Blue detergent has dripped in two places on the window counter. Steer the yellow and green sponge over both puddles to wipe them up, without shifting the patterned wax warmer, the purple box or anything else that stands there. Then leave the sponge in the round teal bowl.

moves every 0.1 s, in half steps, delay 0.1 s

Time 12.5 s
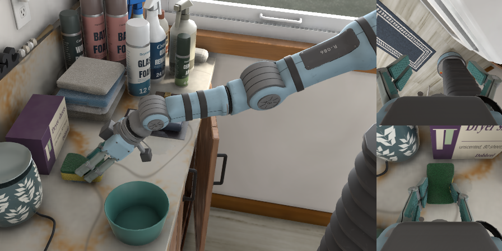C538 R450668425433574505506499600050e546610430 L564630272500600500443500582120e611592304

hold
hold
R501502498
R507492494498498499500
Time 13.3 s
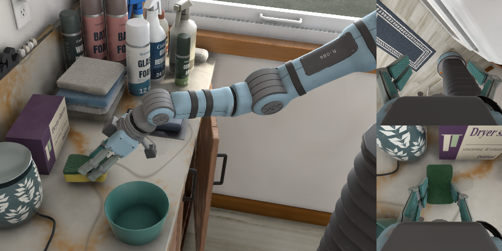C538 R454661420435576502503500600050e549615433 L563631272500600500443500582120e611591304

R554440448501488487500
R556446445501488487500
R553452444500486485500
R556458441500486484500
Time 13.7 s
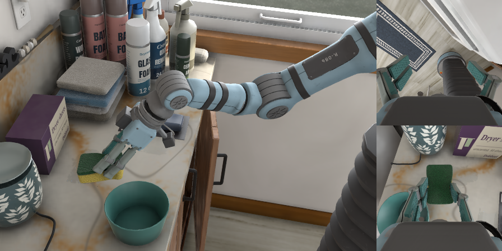C538 R466648409441581496494500600050e552619435 L564631272500600500443500582120e611591304

R558468439501486481500
R554482442502486479500
R553490444502488477500
R545498452503490481500
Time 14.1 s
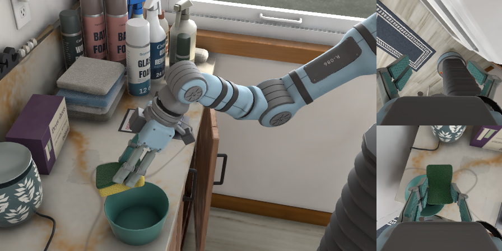C538 R478642396453588492483500599050e552619428 L564631272500600500443500582120e611591304

R533502462504492484500
R522504475503494489500
R515500486500496492500
R509500493
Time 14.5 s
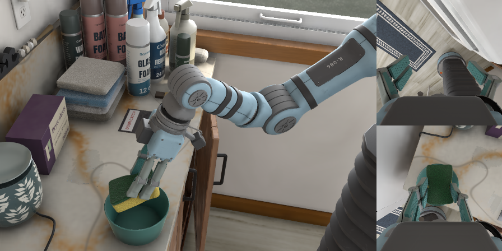C538 R484643389462592492478500598050e552617420 L564631272500600500443500582120e611592304

hold
hold
R500508500
R502520499502500499500
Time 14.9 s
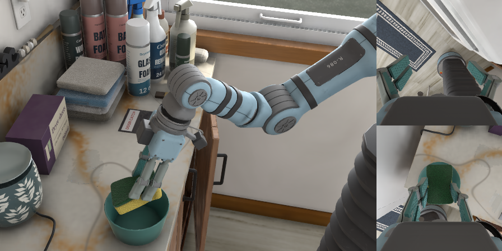C538 R485643388463593491478501597050e552617420 L564631272500600500443500582120e611592304

R502532499
R502540499
R502542499
R502542499
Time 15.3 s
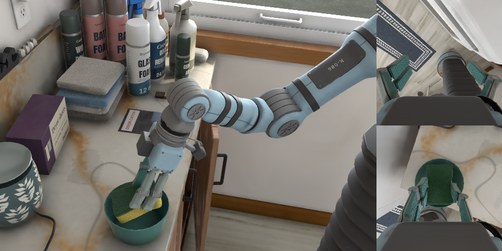C538 R485651388464593492478500597050e554619420 L564631272500600500443500582120e611592304

R500542500
R500538500
R502530499
R502518499501500502522
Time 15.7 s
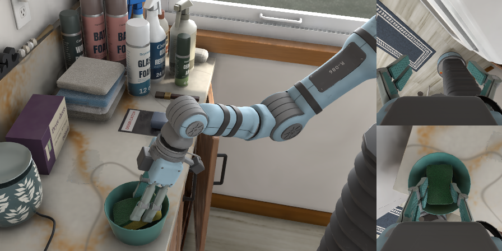C538 R485660388464593492478500597050e556622420 L564631272500600500443500582120e611592304

hold
hold
hold
hold
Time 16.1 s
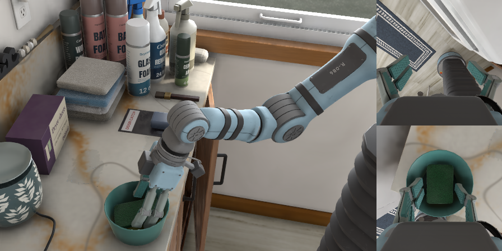C538 R485661388463593492478499597072e557623420 L564631272500600500443500582120e611592304

hold
R501490502
R502478501498502501503
R504460501
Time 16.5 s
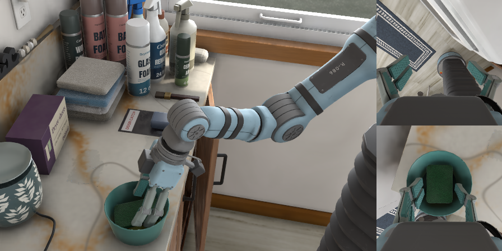C538 R485659388463593492478500598072e557623420 L563631272500600500443500582120e611592304

R509448502499500498518
R515442502
R520444505500500500529
R521452507
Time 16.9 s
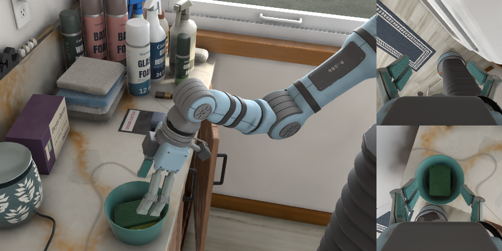C538 R488648389463593491478501598095e556621421 L564631272500600500443500582120e611591304

R522462504501500498520
R518474503
R511482503
hold
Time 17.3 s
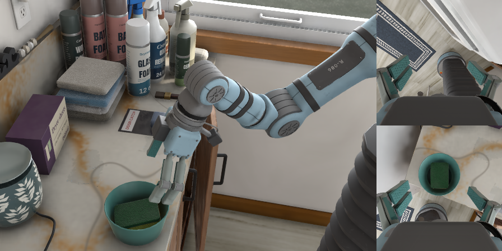C538 R492641390463593492478500598120e555621422 L564631272500600500443500582120e611591304

R502498499500500500500
hold
hold
hold
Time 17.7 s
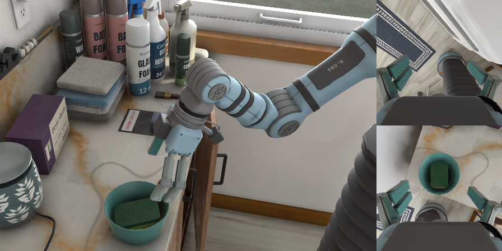C538 R492640390463593492478500598120e555621422 L564631272500600500443500582120e611592304

hold
hold
hold
hold
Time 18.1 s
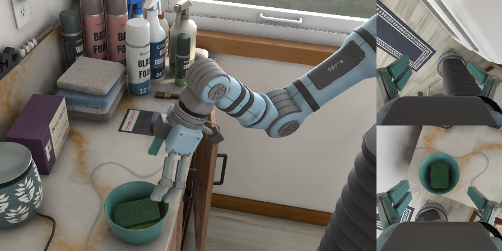C538 R492640390463593492478500598120e555621422 L564631272500600500443500582120e611592304

hold
hold
hold
hold
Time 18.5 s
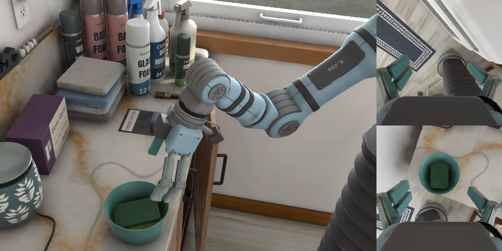C538 R492640390463593492478500598120e555621422 L564631272500600500443500582120e611592304

hold
hold
hold
hold
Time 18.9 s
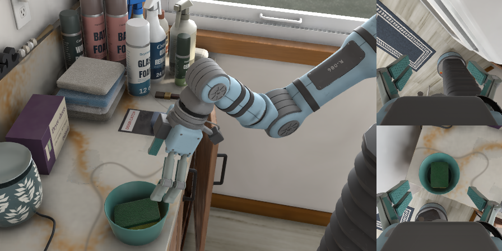C538 R492640390463593492478500598120e555621422 L564631272500600500443500582120e611592304

done
